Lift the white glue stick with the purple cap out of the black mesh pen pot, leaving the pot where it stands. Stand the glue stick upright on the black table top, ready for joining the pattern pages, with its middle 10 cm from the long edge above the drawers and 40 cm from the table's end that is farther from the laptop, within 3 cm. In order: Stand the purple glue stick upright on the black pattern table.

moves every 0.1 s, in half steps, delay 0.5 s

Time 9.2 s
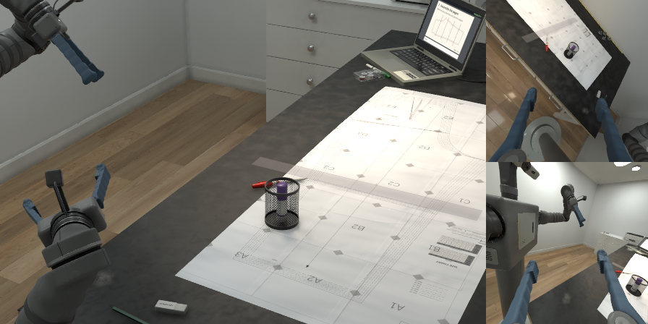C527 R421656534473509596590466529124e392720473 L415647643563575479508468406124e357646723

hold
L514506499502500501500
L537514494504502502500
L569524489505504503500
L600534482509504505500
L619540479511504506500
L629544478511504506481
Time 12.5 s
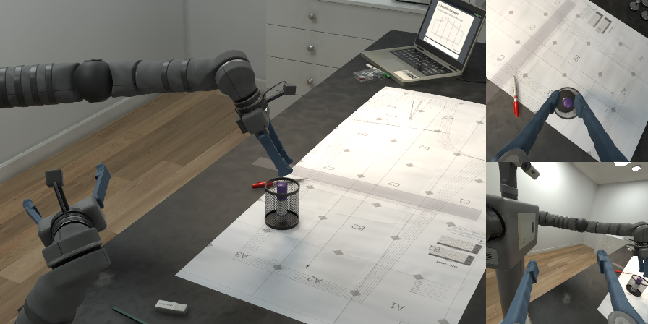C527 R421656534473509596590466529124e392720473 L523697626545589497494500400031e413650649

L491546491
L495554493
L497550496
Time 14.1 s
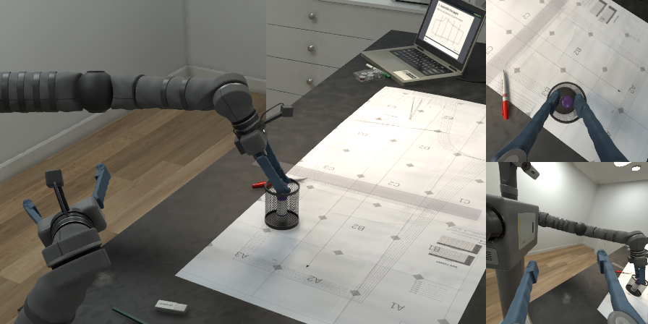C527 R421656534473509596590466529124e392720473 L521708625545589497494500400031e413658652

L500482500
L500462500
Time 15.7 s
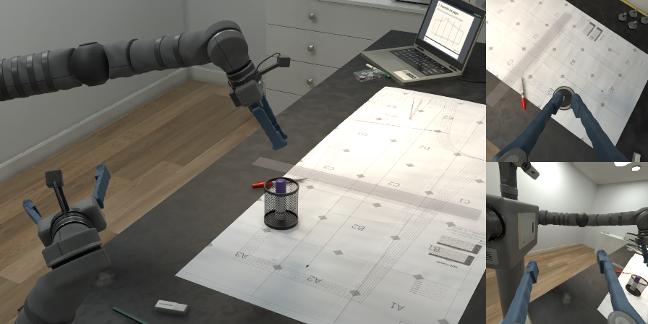C527 R421656534473509596590466529124e392720473 L519679625546589497494500400018e412640652

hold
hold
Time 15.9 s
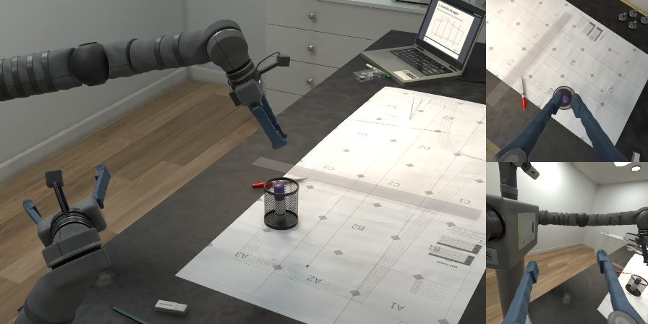C527 R421656534473509596590466529124e392720473 L519679625545589497494500400018e412640652

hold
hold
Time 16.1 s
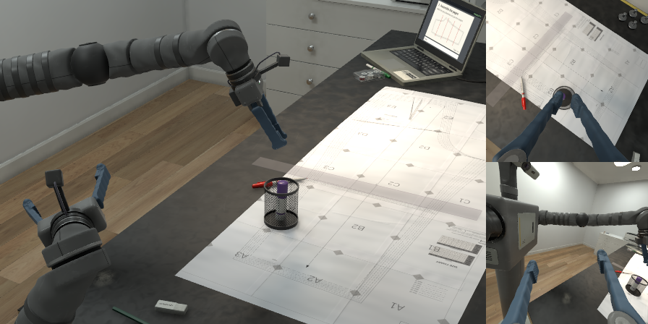C527 R421656534473509596590466529124e392720473 L519679625545589497494500400018e412640652

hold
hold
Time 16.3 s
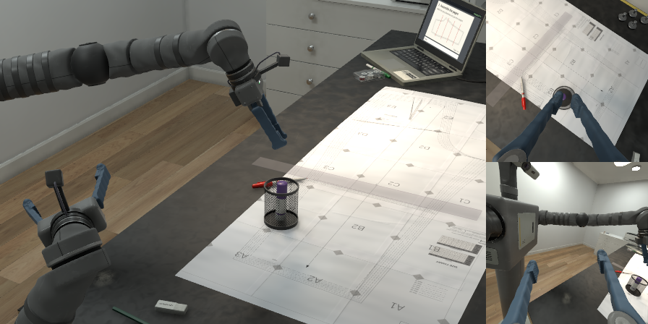C527 R421656534473509596590466529124e392720473 L519679625545589497494500400018e412640652

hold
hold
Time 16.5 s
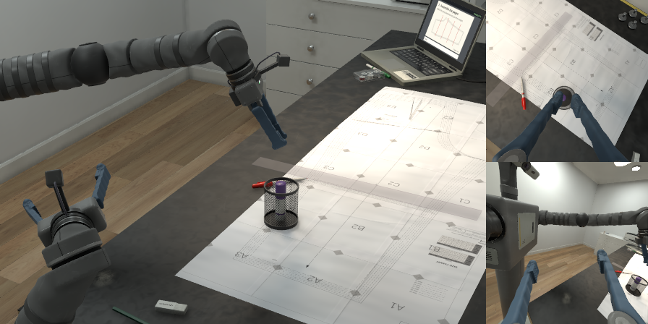C527 R421656534473509596590466529124e392720473 L519679625545589497494500400018e412640652

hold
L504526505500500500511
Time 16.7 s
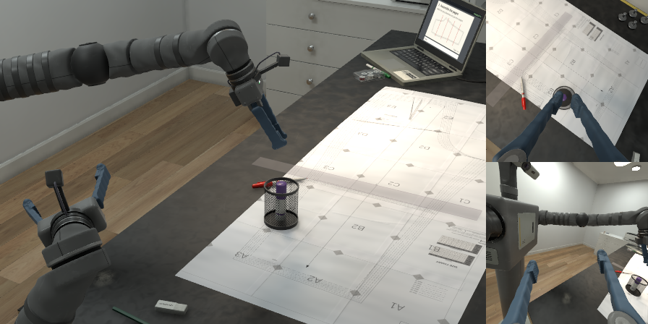C527 R421656534473509596590466529124e392720473 L519679625545589497494500400018e412640652

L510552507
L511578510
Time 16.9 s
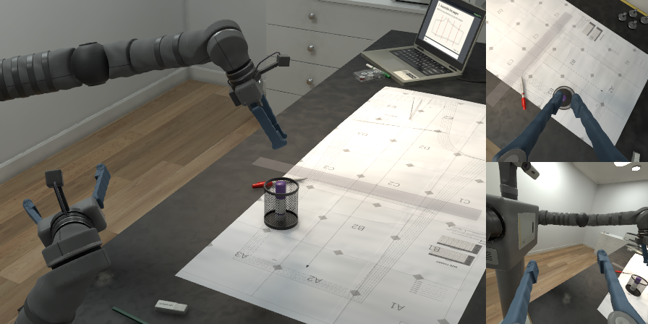C527 R421656534473509596590466529124e392720473 L519679625545589497494500400018e412640652

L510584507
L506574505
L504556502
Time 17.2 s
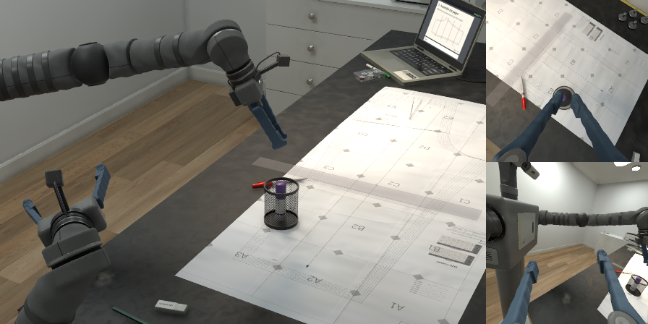C527 R421656534473509596590466529124e392720473 L519679625546589497494500400018e412641652

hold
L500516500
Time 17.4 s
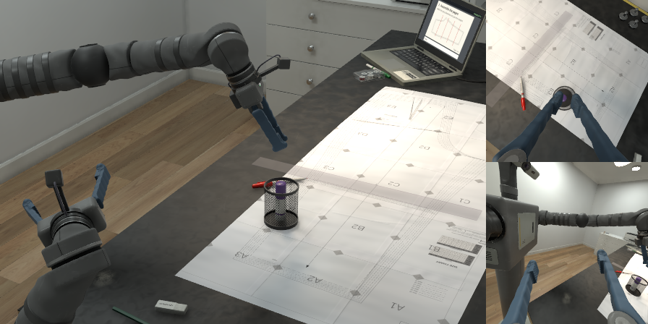C527 R421656534473509596590466529124e392720473 L520683625545589497494500400019e413644652

L500504500
hold
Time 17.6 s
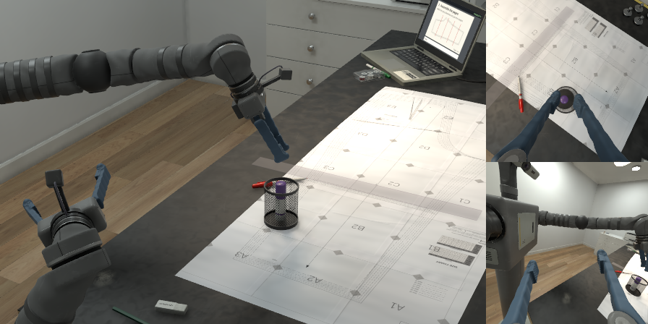C527 R421656534473509596590466529124e392720473 L521690626545589497495500400029e413648653

hold
L500518500
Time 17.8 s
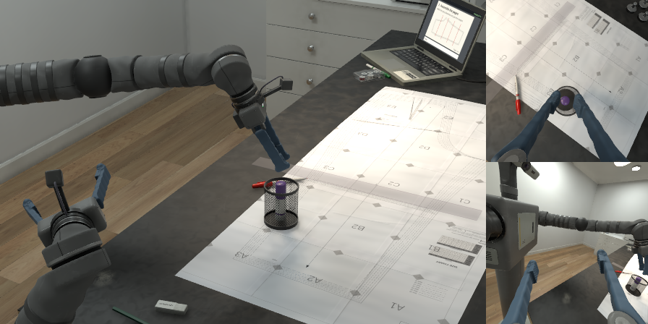C527 R421656534473509596590466529124e392720473 L521695626545589497494500400029e413650653

L500536500
L500554500
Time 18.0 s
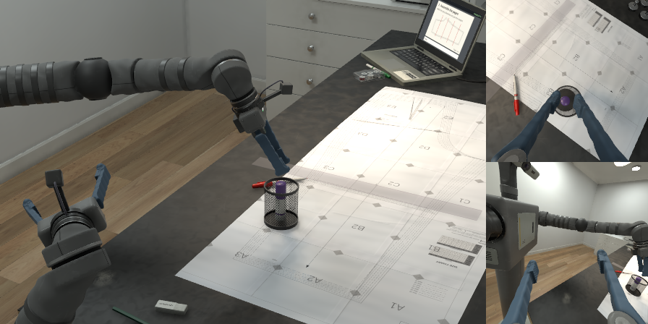C527 R421656534473509596590466529124e392720473 L521696626546589497494500400029e413650653

L500558500
L501550498
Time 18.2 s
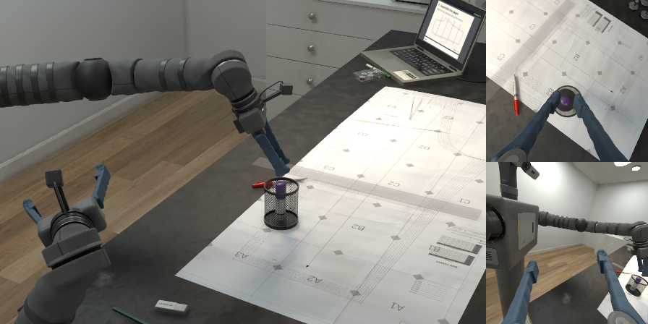C527 R421656534473509596590466529124e392720473 L521696626546589497494500400029e413650653

L500538496
L500526496
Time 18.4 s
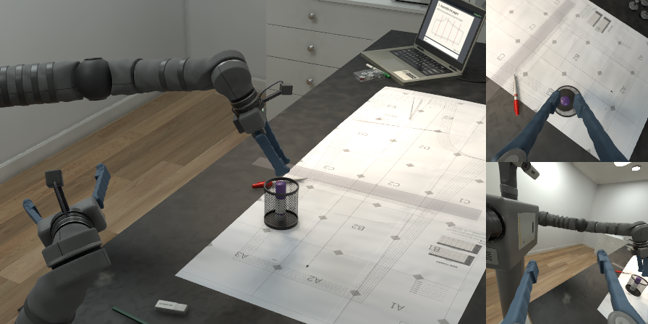C527 R421656534473509596590466529124e392720473 L521697626546589497494500400029e413651654

L499516497
L500510500
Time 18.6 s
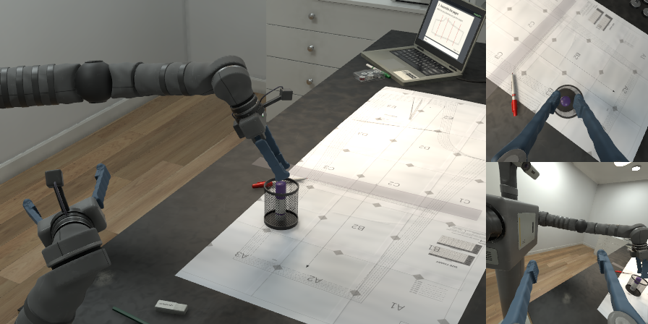C527 R421656534473509596590466529124e392720473 L521701626545589497494500400029e413654654

L500506500
hold
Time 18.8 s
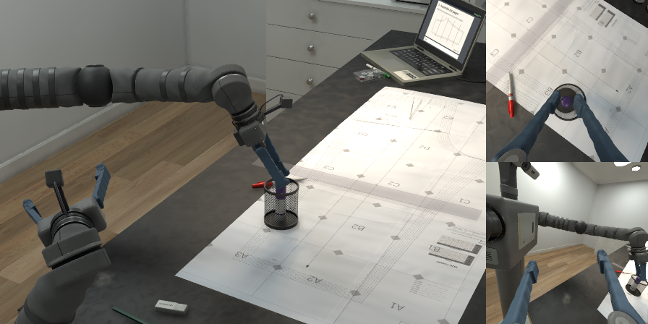C527 R421656534473509596590466529124e392720473 L521706626545589497495500400029e412656654

L500500500500500500489
L500500500
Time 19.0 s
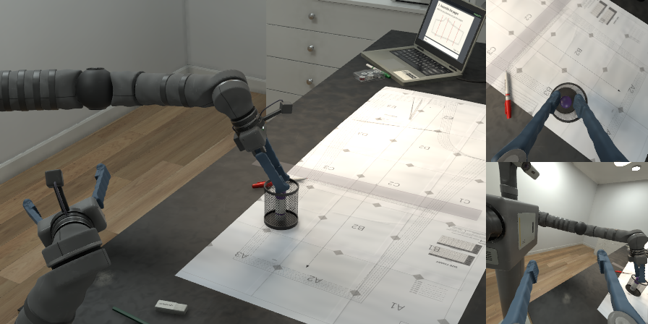C527 R421656534473509596590466529124e392720473 L521708626545589497494500400029e412657654

hold
hold
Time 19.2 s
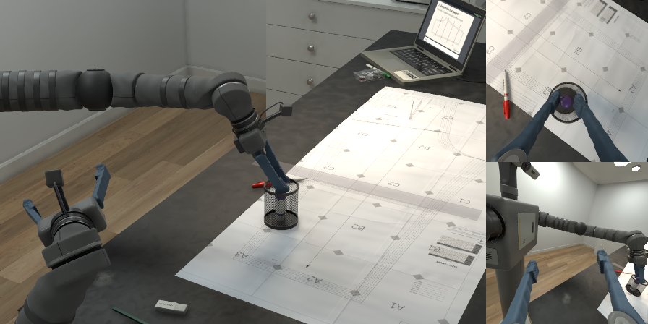C527 R421656534473509596590466529124e392720473 L521708626546589497494500400029e412657654

hold
hold
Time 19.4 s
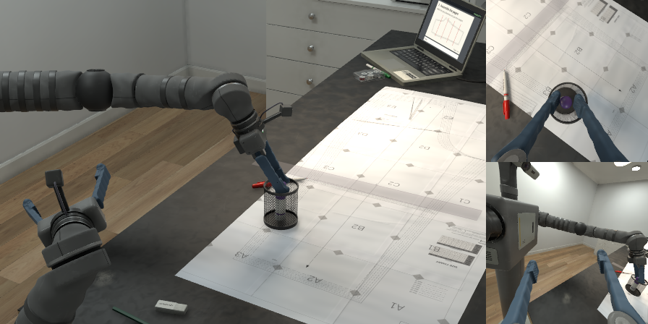C527 R421656534473509596590466529124e392720473 L521708626545589497494500400029e412657654

L500496500
L500482500
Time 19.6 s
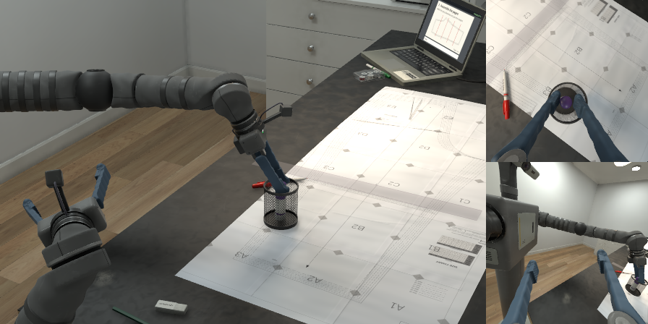C527 R421656534473509596590466529124e392720473 L521708626545589497494500400025e412657654

L500462500
L500426500
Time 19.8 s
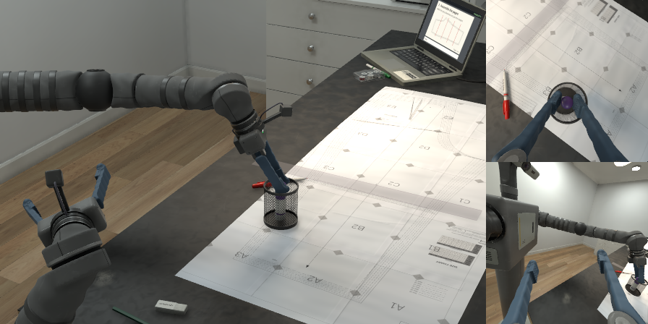C527 R421656534473509596590466529124e392720473 L521708626546589497494500400024e412657654

L500396500
L496378498
L494378499
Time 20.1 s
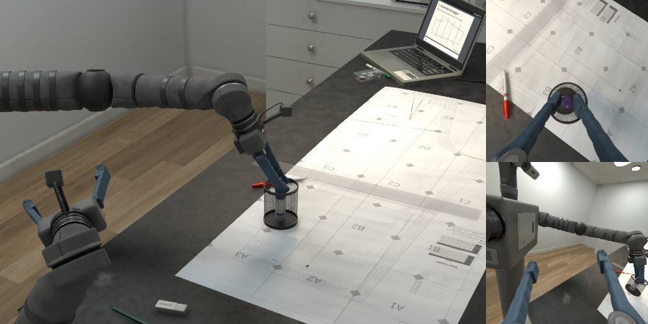C527 R421656534473509596590466529124e392720473 L521708626546589497494500400024e412657654

L488398498
L486424497
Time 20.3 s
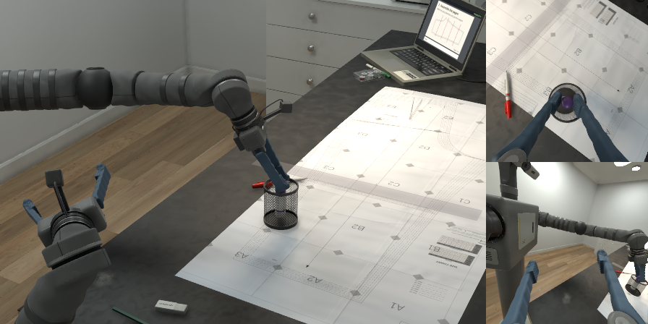C527 R421656534473509596590466529124e392720473 L521704626546589497495500400024e413655654

L488454498
hold
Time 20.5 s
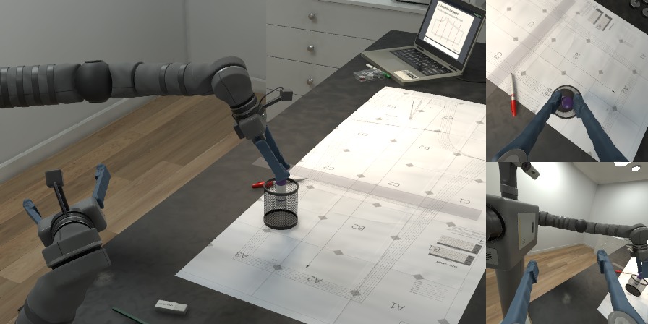C527 R421656534473509596590466529124e392720473 L521694626546589497494500400024e413649653

hold
hold
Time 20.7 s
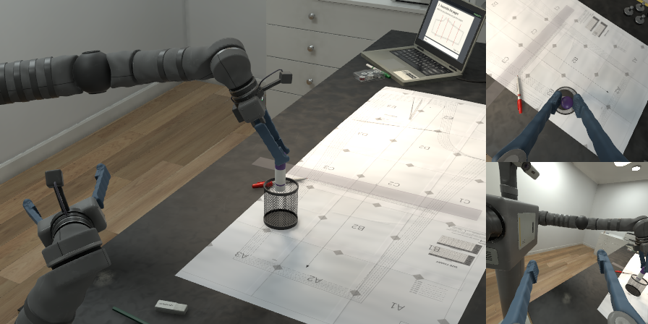C527 R421656534473509596590466529124e392720473 L520685625546589497494500400024e412643652

hold
L478500500e496512534
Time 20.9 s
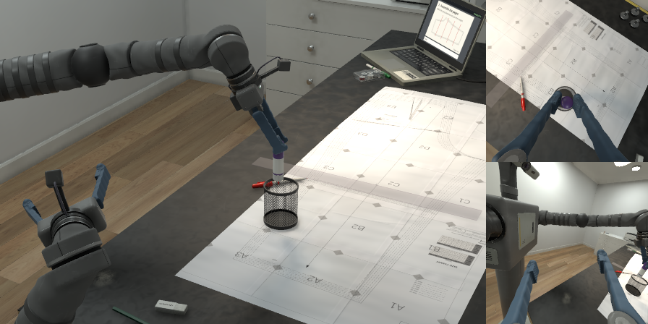C527 R421656534473509596590466529124e392720473 L519680625546589497494500400024e412640653

L450498496500502500500e488518570
L415500494500504500500
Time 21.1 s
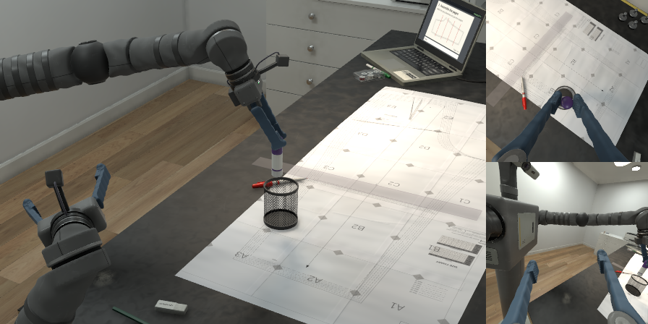C527 R421656534473509596590466529124e392720473 L519679625545589497494500400024e412640653

L387502491
L369508487499506502500
L360514487
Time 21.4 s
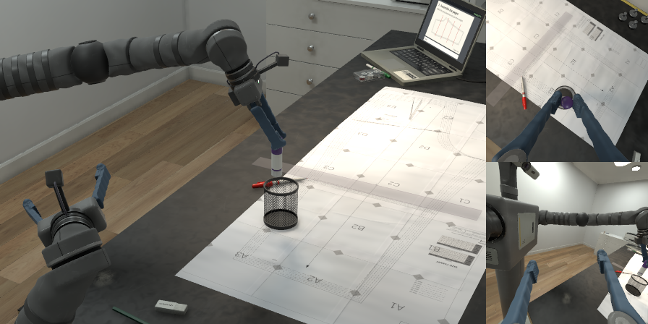C527 R421656534473509596590466529124e392720473 L518679625545589497494500400024e412640654

L360522487500506504500
L363530486500506504500
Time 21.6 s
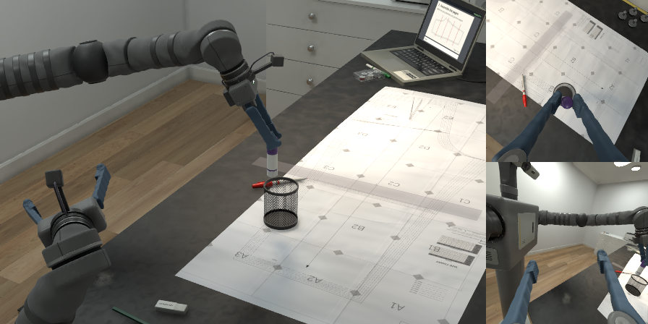C527 R421656534473509596590466529124e392720473 L513679625546589497494500400024e410642662

L367542487500506504500e461534570
L372556489
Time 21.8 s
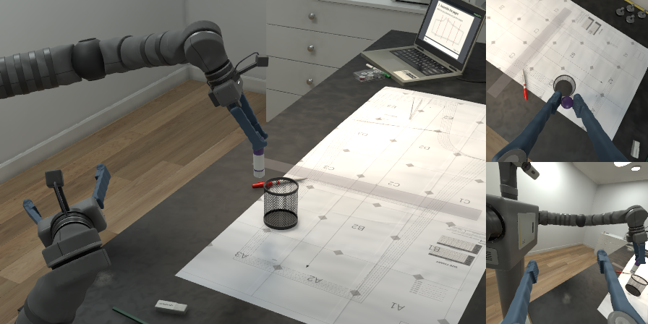C527 R421656534473509596590466529124e392720473 L503679624547588497493500400024e407644672

L384574489499506502500
L398588492
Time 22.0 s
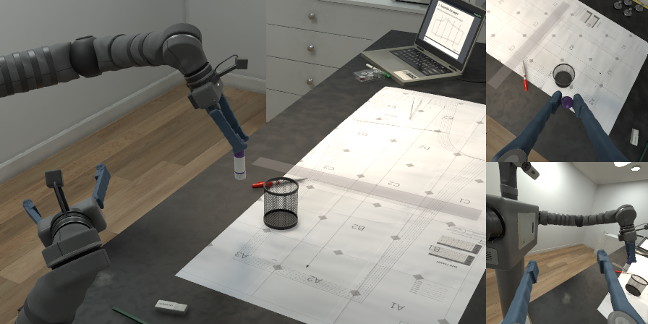C527 R421656534473509596590466529124e392720473 L492680622547588496491500400024e403645681

L421596492499504502500
L443596493
